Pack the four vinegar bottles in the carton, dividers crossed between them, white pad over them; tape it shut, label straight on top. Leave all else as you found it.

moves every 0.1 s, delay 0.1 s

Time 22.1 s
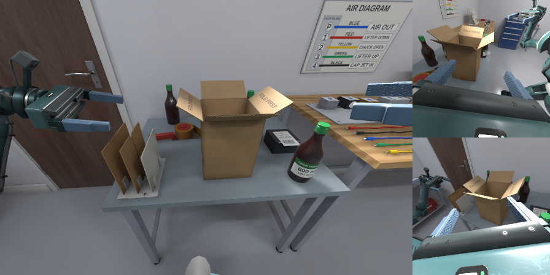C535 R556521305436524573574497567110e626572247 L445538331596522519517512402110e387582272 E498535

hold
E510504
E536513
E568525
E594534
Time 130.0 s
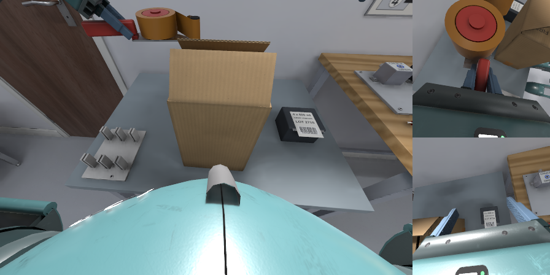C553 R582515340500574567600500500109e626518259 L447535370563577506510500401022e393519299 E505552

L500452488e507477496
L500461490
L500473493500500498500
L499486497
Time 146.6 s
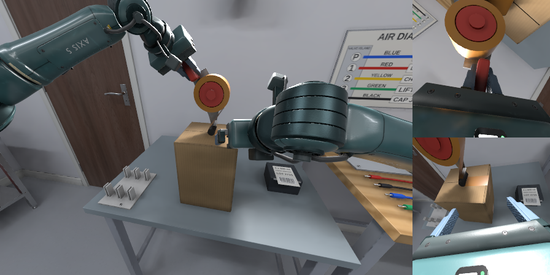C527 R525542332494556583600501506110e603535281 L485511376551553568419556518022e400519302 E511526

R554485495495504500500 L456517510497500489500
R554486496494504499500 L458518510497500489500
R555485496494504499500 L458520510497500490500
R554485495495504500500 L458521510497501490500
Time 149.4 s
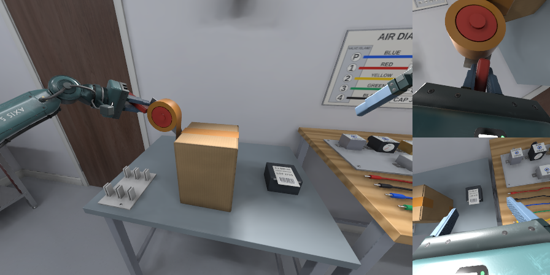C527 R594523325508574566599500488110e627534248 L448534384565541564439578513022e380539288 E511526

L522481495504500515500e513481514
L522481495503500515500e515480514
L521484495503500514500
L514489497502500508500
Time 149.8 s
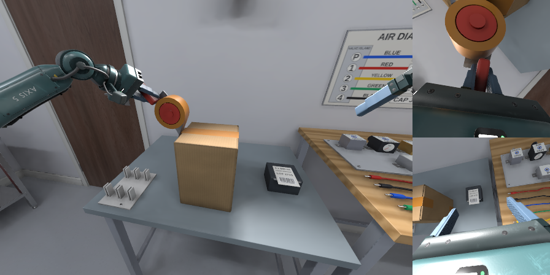C527 R594523325508574566599500488110e627534248 L457527382553552567421559516022e386531294 E511526

L504496499
L491498502499500496500
L483498503
L486498502500499497500
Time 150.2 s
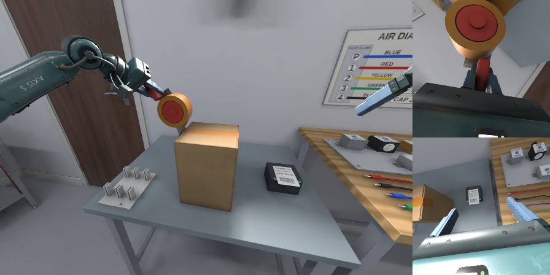C527 R594523325508574566599500488110e627534248 L456525382551554567419556516022e386531294 E511526

hold
L499498500500500499500
hold
hold
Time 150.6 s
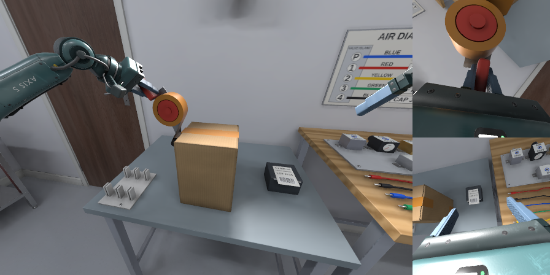C527 R594523325508574566599500488110e627534248 L454525383551553567419557516022e385531293 E511526

L488499504497495495500
L477498508493491490500
L474499511490487487500
L479500511488484485500
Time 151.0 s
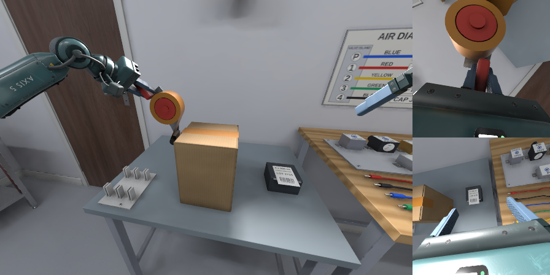C527 R594523325508574566599500488110e627534248 L448525385550553568424565505022e384532293 E511526

L481500511487482484500
L480499511487482483500
L480499511487483484500
L481499511487483484500
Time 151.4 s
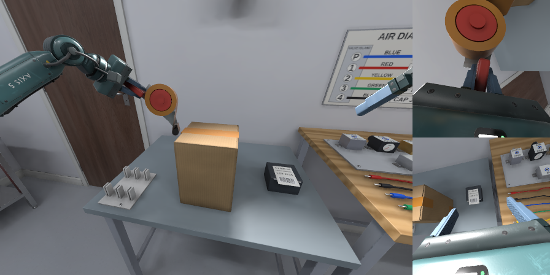C527 R594523325508574566599500488110e627534248 L439525390544557570443578473022e386531294 E511526

L483500510488483484500
L485500508488482484500
L491501505487482484500
L498502502487483483500e504493502
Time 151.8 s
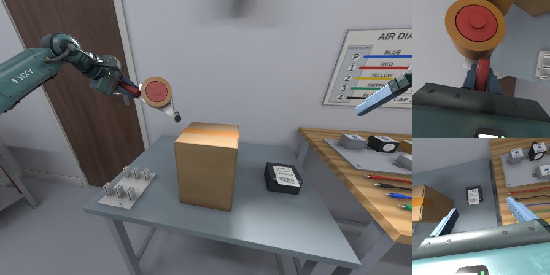C527 R594523325508574566599500488110e627534248 L432526395538561569471579446022e388529296 E511526

L506503499488483483500
L511503497488483484500
L514505495488483484500
L514505495488483483500
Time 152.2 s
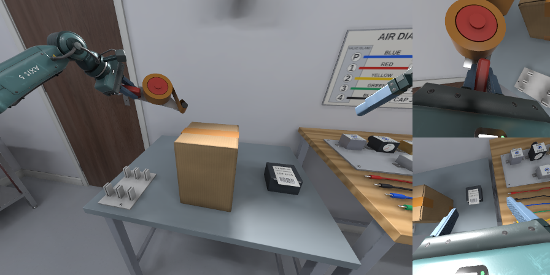C527 R594523325508574566599500488110e627534248 L435528394535566567505569428022e390527297 E511526

L514504494488483483500
L514504494488483483500
L515504495488483483500
L515505495488483483500
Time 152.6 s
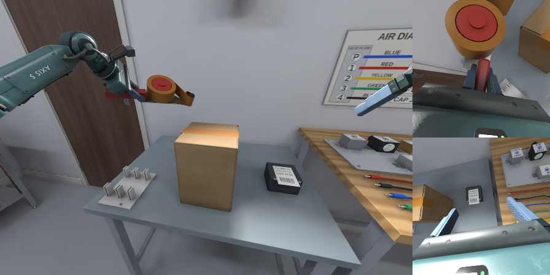C527 R594523325508574566599500488110e627534248 L441530392533571563539550423022e392526299 E511526

L514504495488484484500
L513504495489485485500
L511502496491487488500
L508501497494491491500
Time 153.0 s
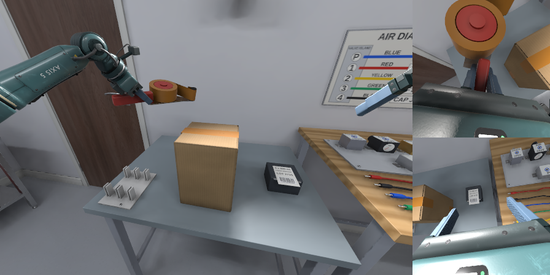C527 R594523325508574566599500488110e627534248 L447533390534575557565525428022e394525301 E511526

L504499498498495495500
L501499499
hold
hold
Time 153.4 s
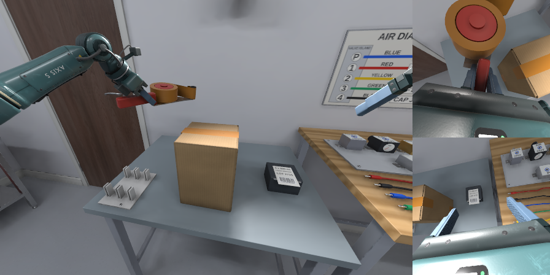C527 R594523325508574566599500488110e627534248 L448533389535575556571518432022e395525301 E511526

B501501499
B501504495
B500509490
B499514484
B500519479
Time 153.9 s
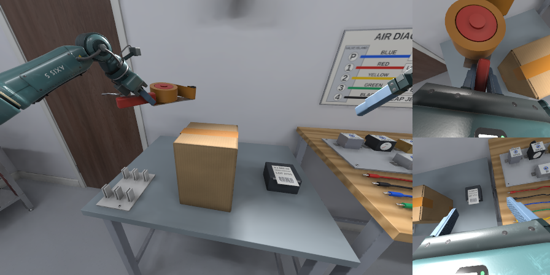C527 R594523325508574566599500488110e627534248 L448533389534575556571518432022e394525301 E511526

B501523474
B501526469
B500529465
B500532462
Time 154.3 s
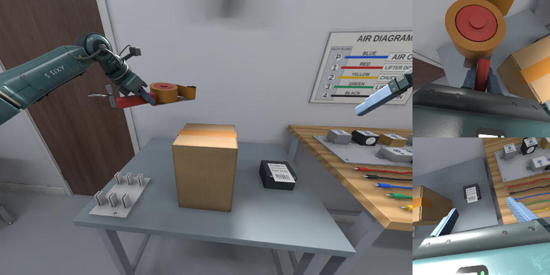C527 R594523325508574566599500488110e627534248 L448533389535575556571518432022e394525301 E511526

B501535460
B501536458
B501537457
B501538456
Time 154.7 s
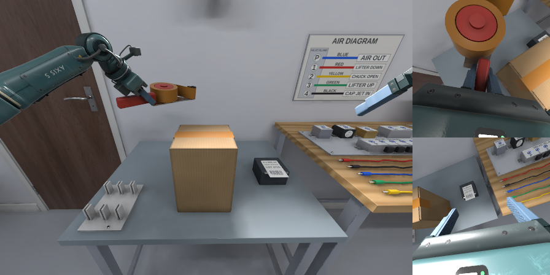C527 R594523325508574566599500488110e627534248 L448534389535575556571518432022e395525301 E511526

B501538456
B501537457
B501536458
B501534460
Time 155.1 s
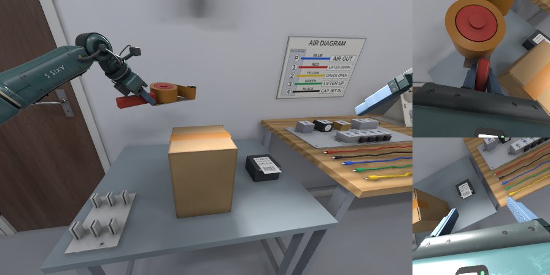C527 R594523325508574566599500488110e627534248 L448533389535575556571518432022e395525301 E511526

B501531463
B501528467
B501525471
B500521476
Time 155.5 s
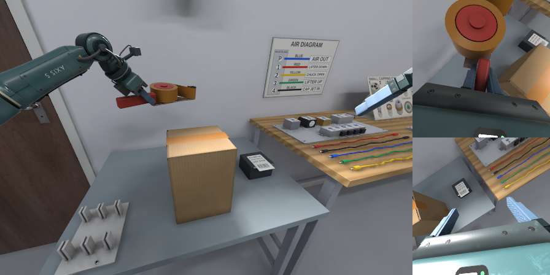C527 R594523325508574566599500488110e627534248 L448534389535575556571518432022e395525301 E511526

B500517481
B500512485
B500507491
hold
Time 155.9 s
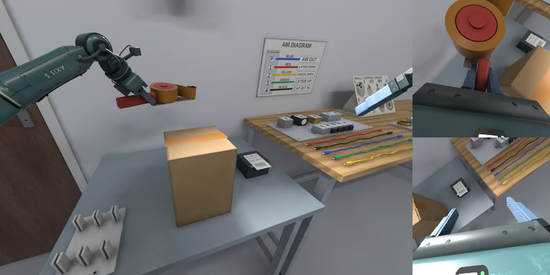C527 R594523325508574566599500488110e627534247 L448534389535575556571518432022e395525301 E511526

hold
hold
hold
hold
L494507498500501499500
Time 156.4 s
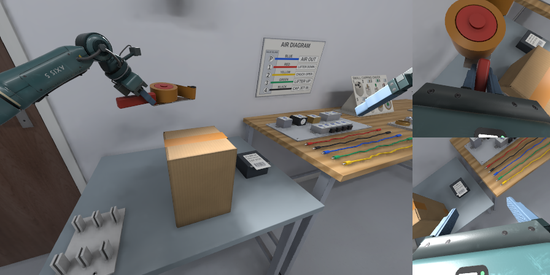C527 R594523325508574566599500488110e627534248 L448533389535575556571518432022e395525301 E511526

L488518497500503498500
L480530496499505497500
L476536495498507497500
L473541494497507497500
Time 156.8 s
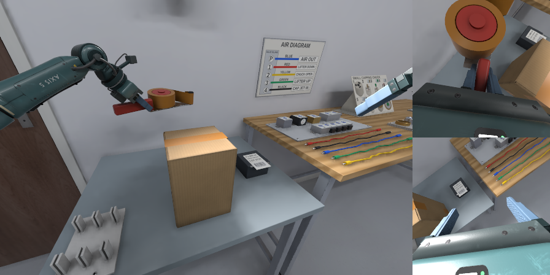C527 R594523325508574566599500488110e627534248 L442543388540576552568515428022e388532297 E511526

L473542493497507498500
L472542493497507498500
L472542494497507497500
L472542494497507497500
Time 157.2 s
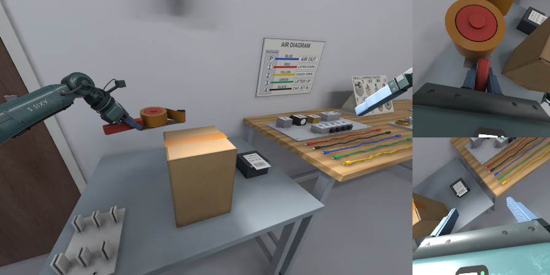C527 R594523325508574566599500488110e627534248 L430562385547577543559508420022e382540292 E511526

L473542493497507497500
L476543494498506497500
L479545495498505498500
L485547497499504499500
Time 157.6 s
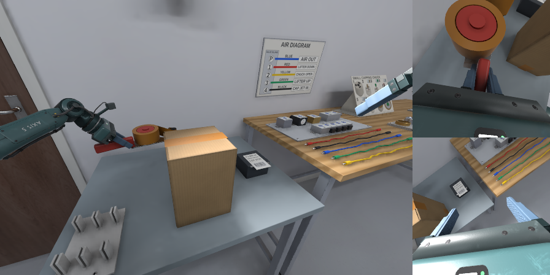C527 R594523325508574566599500488110e627534248 L419581383554577534551502414022e380547290 E511526

L491549498500503499500e501511503
L496549499500501499500
L499547500
L500538500
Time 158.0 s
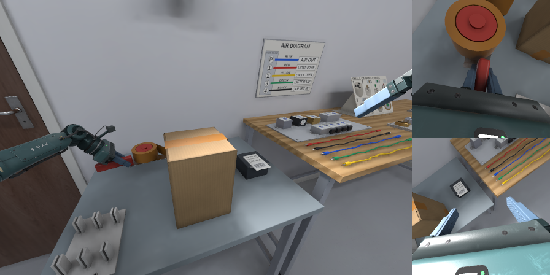C527 R594524325508574567599500488110e627535247 L416603382556577531548500413022e381553291 E511526

L500526500
L500518500
L500516500
L500515500
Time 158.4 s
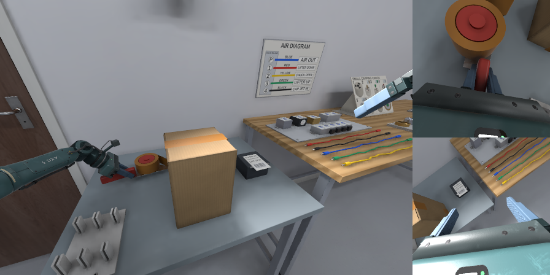C527 R594524325508574566599500488110e627535247 L416615382556577531549500413022e383557292 E511526

L500513500500500500533
L500508500
hold
hold
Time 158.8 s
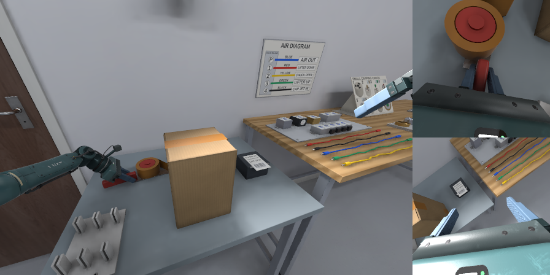C527 R594524325508574566599500488110e627535247 L416620382556577531549500413036e384559293 E511526

L500500499
hold
hold
hold
